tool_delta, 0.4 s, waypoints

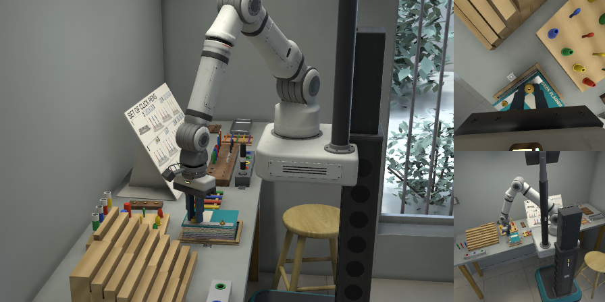R -87 683 1478, 1 100 1, -77 0 63, 18. Base. Camera 1531, 0 32 95, 100 0 0

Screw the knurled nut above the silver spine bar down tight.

R504502500501501597482 B500500500
